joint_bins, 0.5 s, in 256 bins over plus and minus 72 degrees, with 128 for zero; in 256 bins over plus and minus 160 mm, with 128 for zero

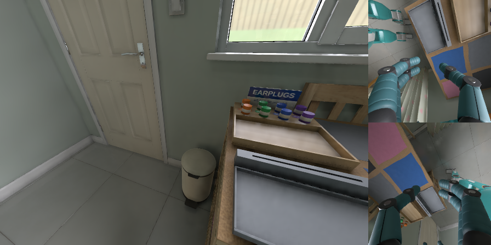R joints 105 89 -74 101 -69 101 37, 420 -356 355, 1 0 -100, -100 0 -1, 37, tips 0 -28 146, 12 26 146, -12 26 146. L joints 122 22 -77 71 -67 94 76, 422 -103 350, 0 -1 -100, 100 0 0, 38, tips 0 28 146, 12 -27 146, -12 -27 147. Torso joints 480. Base. Head 46 31. Camera 171 64 276, 59 61 -52, 72 -70 0

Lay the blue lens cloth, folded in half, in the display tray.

128 128 128 128 128 128 128 74 128 128 128 128 128 128 128 128 128 128 128 128 128 128 128 128 77 128 128 128 128 128 128 128 128 128 128 134 111 133 128 128
